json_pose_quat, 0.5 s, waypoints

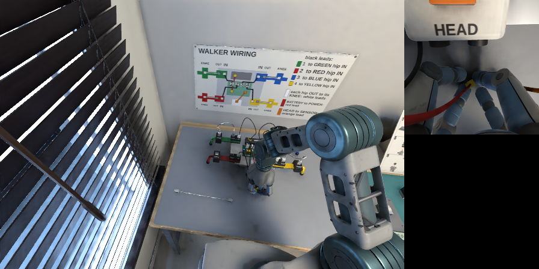R 433 11 22, -8 -7 -99, -68 -73 11, 27, tips 0 -24 157, 15 0 160, 0 22 158, -15 0 160. Base. Camera 17 178 804, 65 13 -75, 19 -98 0
{"arm": {"position": [0.433, 0.011, 0.022], "rotation": [0.049, 0.929, -0.366, -0.026], "gripper": 0.027, "thumb": [0.000, -0.024, 0.157], "index": [0.015, 0.000, 0.160], "middle": [0.000, 0.022, 0.158], "ring": [-0.015, 0.000, 0.160]}, "base": [0.000, 0.000, 0.000]}

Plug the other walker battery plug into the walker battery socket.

{"arm": {"position": [0.432, 0.011, 0.021], "rotation": [0.050, 0.929, -0.365, -0.026], "gripper": 0.013, "thumb": [0.000, -0.016, 0.157], "index": [0.005, 0.000, 0.153], "middle": [0.000, 0.016, 0.158], "ring": [-0.004, 0.000, 0.153]}}
